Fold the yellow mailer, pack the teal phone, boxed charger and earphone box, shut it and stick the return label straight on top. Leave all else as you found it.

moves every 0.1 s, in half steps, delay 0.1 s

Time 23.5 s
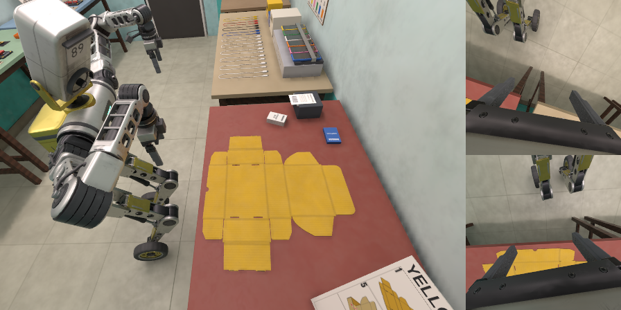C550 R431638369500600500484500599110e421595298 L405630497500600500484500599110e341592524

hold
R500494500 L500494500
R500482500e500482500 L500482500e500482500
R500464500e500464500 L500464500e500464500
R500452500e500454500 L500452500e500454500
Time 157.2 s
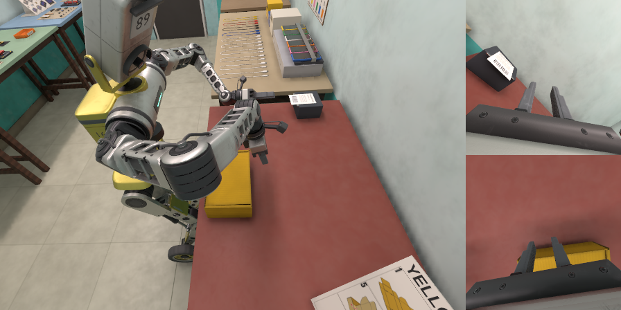C550 R518652366526597501503500400032e478576302 L538647451597487482478428434031e446627516

L514514525457484530500
L513516528457484530500e507488500
L514518525456484531500
L514516525456484531500
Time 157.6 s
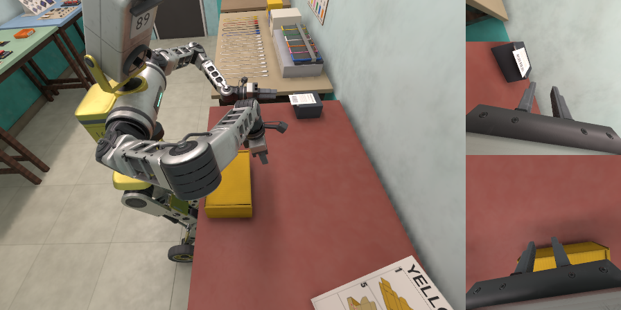C550 R518652366526597501503500400032e478576302 L541650456600506495504408460031e446626516

L515516524457484533500
L515516526459484531500
L514514525460486527500
L508510514473490518500
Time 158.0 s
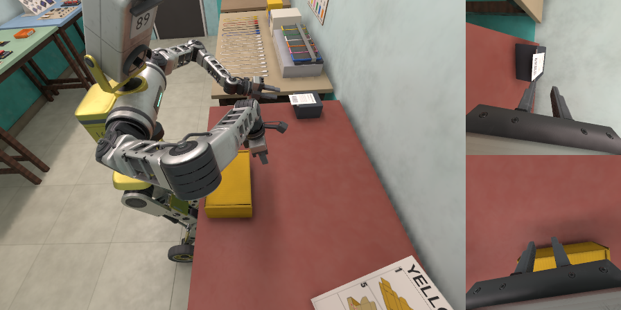C550 R518652366526597501503500400032e478576302 L544653461596529500529405492031e447623516

L504504505490496507500
hold
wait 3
L497500500
hold
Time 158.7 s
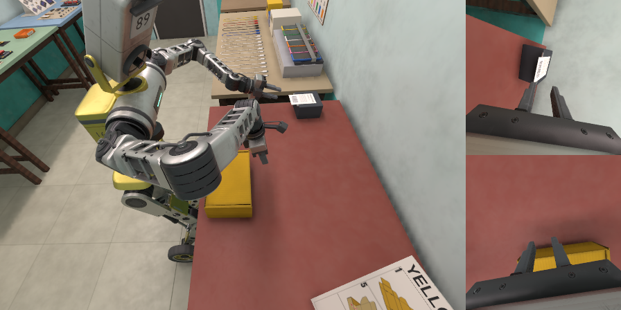C550 R518652366526597501503500400032e478576302 L545654463594534501534406501031e447622517

hold
hold
L516520508502500486500
L531540511501500472500
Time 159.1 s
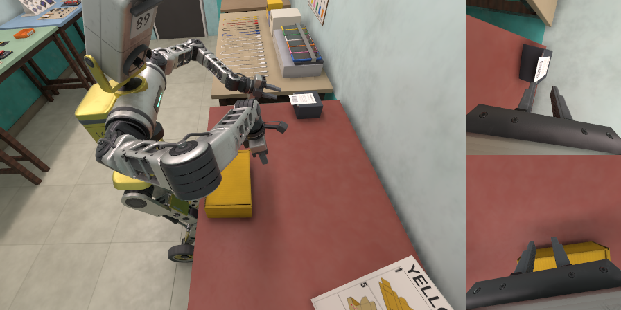C550 R518651366526597501503500400032e478576302 L546655463595530501530405500031e447624516

L537550512499500466500
L536546511500500467500e512554473
L538532507500500477500e521536474
L542516503502500489500
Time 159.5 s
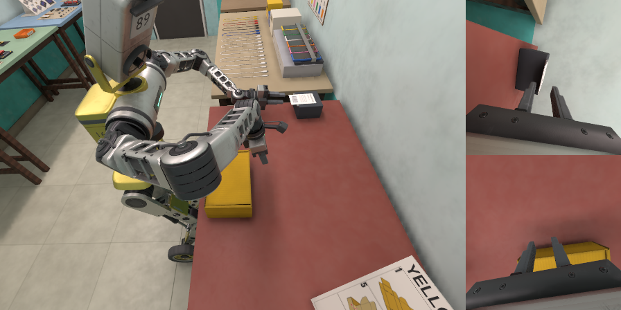C550 R518652366526597501503500400032e478576302 L553664465599510501510401500031e449633512

L544504502
L541502501
L526500501
hold
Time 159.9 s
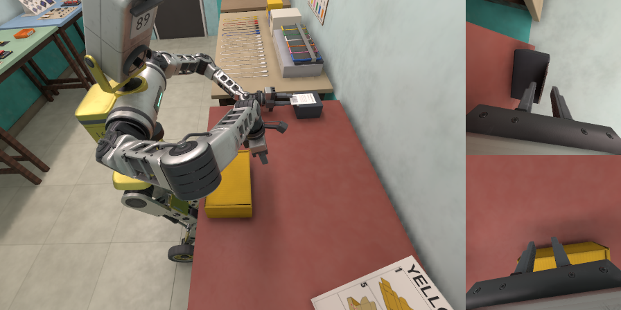C550 R518652366526597501503500400032e478576302 L562665466600507501507400500031e454636508

hold
hold
L500500500499500498470
hold
hold
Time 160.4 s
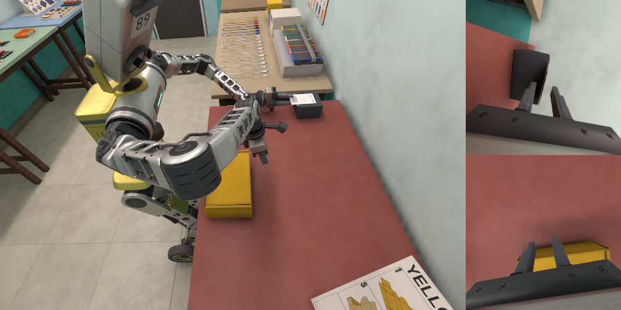C550 R518652366526597501503500400032e478576302 L562665466600507501507400500020e454636507

hold
hold
hold
L490480500
L482454499
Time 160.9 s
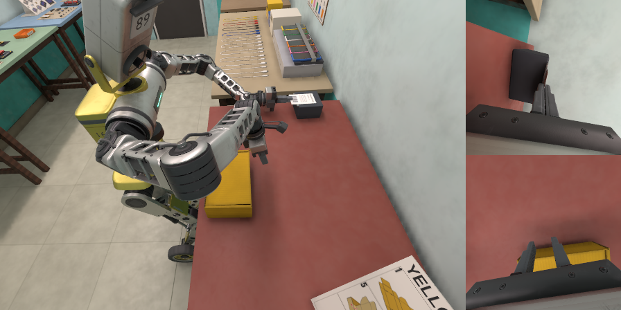C550 R518652366526597501503500400032e478576302 L562665466600506501506400500000e454636508

L473438500
L476436501
L479440498
L480444500
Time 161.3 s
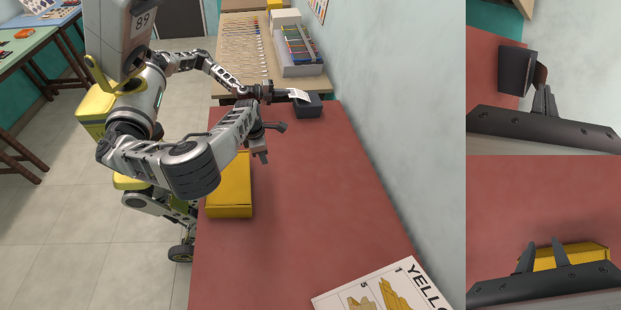C550 R518652366526597501503500400032e478576302 L557652466600507501507400500000e450630513

L487466500
L497488500
hold
hold
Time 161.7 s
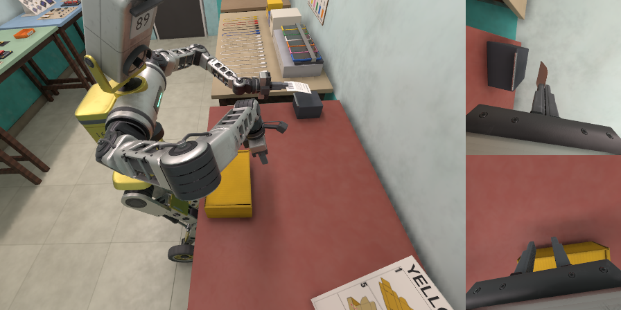C550 R518652366526597501503500400032e478576302 L555646466600507501507400500000e449628514

B499500501
B497500506
B495500517
B492500530
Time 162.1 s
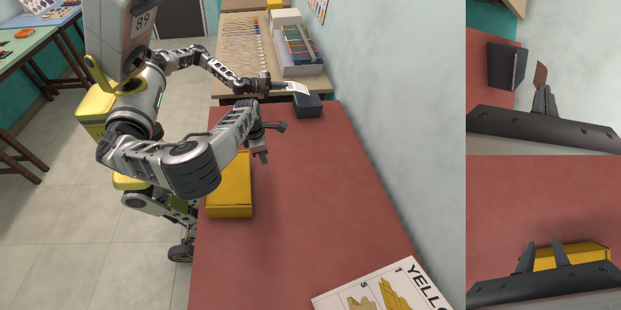C550 R518652367526597502504500400032e479576303 L553646467600507502507400500000e446628515

R500500503 L498500504 B488500542
B484499552
B481499561
L497498500 B480499568
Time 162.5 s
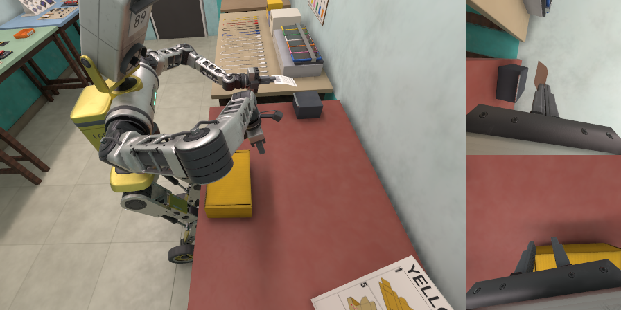C550 R516652380525597504515500401032e484576311 L539646483599507514506400501000e429627518

B479498573
R500500503 B478498576
L500500500 B477498578
B477499577
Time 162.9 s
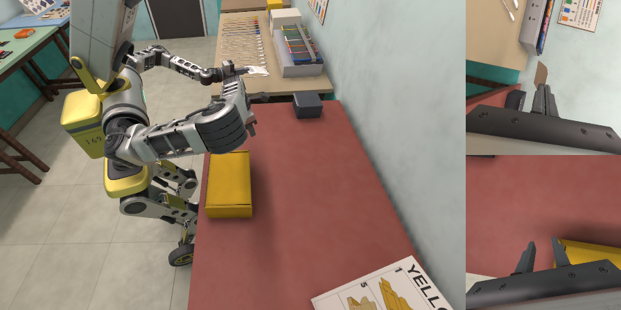C550 R507652403524597510536500407032e491576329 L508646508594507534506400502000e392627519

B478499573
B480499568
R502500499 L502500499 B482499561
R502500499 B485499552
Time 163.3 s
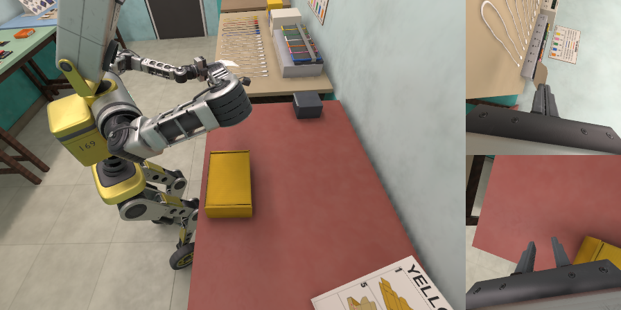C550 R493652424521597515556500417032e494576348 L470646527584506554505400504000e356627511

R502500499 L502500499 B488499541
L503500498 B491499530
R502500499 B495500518
R502500499 L503500500 B497500505
